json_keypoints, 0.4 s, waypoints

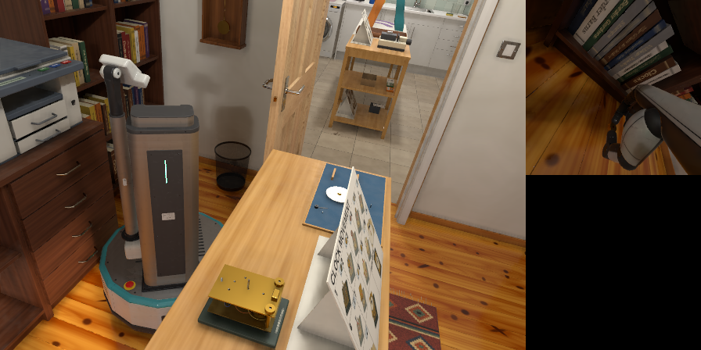R 645 159 135, 23 -14 -96, 66 75 5, 6, tips 24 45 154, 26 83 157, 9 64 91, -14 60 82, -31 59 74. Base. Camera -1295 -7 1537, 80 -25 -54, -23 -97 10
{"arm": {"points": [617.4, 175.2, 250.4, 636.8, 148.9, 134.2, 654.1, 168.6, 135.6], "thumb": [24.5, 45.5, 154.4], "index": [26.1, 82.5, 156.6], "middle": [9.5, 63.6, 91.4], "ring": [-14.2, 59.9, 81.7], "little": [-31.0, 58.5, 73.9]}, "base": [0.0, 0.0, 0.000]}

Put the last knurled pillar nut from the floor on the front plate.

{"arm": {"points": [610.8, 130.6, 282.9, 629.3, 104.3, 166.9, 643.6, 118.2, 167.7], "thumb": [25.2, 50.2, 152.8], "index": [26.9, 77.8, 153.9], "middle": [9.4, 64.0, 89.7], "ring": [-14.3, 60.7, 79.6], "little": [-30.5, 58.8, 73.0]}, "base": [-0.1, -0.2, 0.000]}
